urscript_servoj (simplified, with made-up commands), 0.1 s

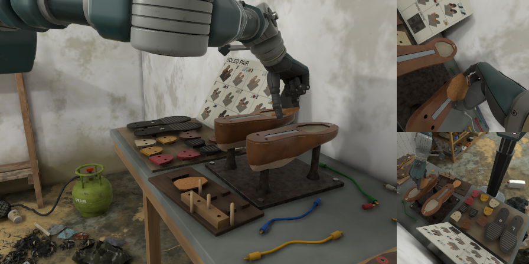R joints 78 62 -84 99 57 -54 20, 617 -279 1022, 12 -23 -97, 93 37 2, 52, tips 15 1 124, 15 92 126, 6 44 67, -10 41 60, -21 40 54. Torso joints 766. Base. Camera 51 -860 1226, 46 83 -32, 87 -49 0
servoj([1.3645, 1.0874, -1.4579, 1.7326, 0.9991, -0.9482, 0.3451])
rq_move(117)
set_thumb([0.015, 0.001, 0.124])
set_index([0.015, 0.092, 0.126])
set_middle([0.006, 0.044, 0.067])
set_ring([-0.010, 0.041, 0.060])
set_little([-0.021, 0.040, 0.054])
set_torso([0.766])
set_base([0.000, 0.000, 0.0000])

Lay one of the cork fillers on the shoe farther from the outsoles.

servoj([1.3843, 0.9553, -1.4763, 1.5851, 0.8513, -1.0922, 0.5884])
rq_move(157)
set_thumb([0.015, 0.006, 0.125])
set_index([0.015, 0.086, 0.126])
set_middle([0.006, 0.044, 0.068])
set_little([-0.021, 0.040, 0.055])
set_torso([0.765])
